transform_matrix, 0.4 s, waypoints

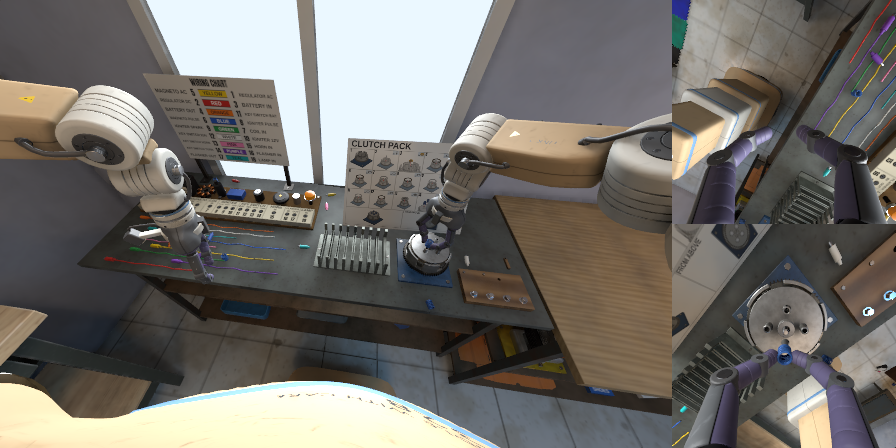R 493 -194 935, 0 0 -100, -71 -71 0, 12, tips 0 -14 146, 0 15 146. L 299 322 1002, -11 0 -99, 86 50 -10, 27, tips 0 22 146, 0 -22 147. Base. Head 8 49. Camera 95 12 1436, 64 9 -76, 14 -99 0
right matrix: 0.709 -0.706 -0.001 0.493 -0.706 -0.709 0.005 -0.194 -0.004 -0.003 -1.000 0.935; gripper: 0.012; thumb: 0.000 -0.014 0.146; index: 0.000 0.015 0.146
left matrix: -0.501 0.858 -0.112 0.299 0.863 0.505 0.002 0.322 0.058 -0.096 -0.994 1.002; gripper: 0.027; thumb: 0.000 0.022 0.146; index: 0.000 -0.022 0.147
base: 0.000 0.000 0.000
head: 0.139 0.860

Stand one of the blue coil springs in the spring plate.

right matrix: 0.708 -0.706 0.000 0.492 -0.706 -0.708 0.005 -0.194 -0.003 -0.003 -1.000 0.931; gripper: 0.000; thumb: 0.000 -0.006 0.143; index: 0.000 0.003 0.142
left matrix: -0.502 0.858 -0.110 0.299 0.863 0.505 0.001 0.322 0.057 -0.095 -0.994 1.001; index: 0.000 -0.022 0.146
base: 0.000 0.000 -0.001
head: 0.132 0.861
